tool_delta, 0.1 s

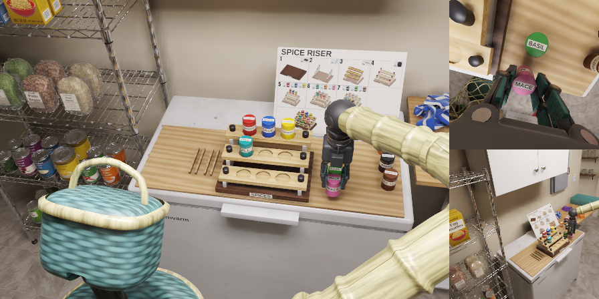R 238 976 891, 0 100 -1, 98 0 -22, 39. Camera 1077, -6 68 73, 100 8 0

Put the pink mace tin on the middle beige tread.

R505488450500500500496
